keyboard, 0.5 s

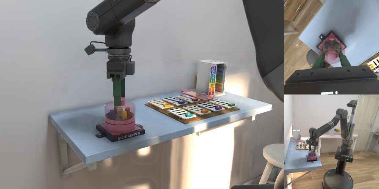R -65 227 751, 0 100 0, 12 0 99, 48. Camera 333, 0 27 96, 100 -1 0

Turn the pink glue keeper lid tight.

> r1 w1 q52
